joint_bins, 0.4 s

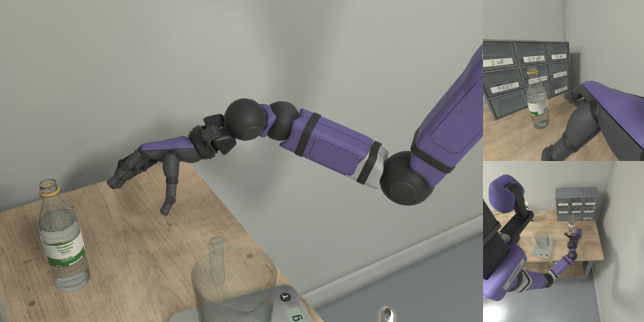R joints 27 17 98 -46 -45 68, 614 -84 139, 48 52 -70, 84 -50 21, 93, tips 15 -10 122, 21 103 119, 4 105 123, -13 105 119, -28 101 99. Torso joints 382. Base. Camera 480 723 739, -5 -83 -56, -100 8 -2

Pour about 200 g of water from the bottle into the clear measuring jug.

109 156 74 159 146 152 255 128 128 128 128 128 128 128 128 128 128 128 128 128 128 128 128 128 128 128
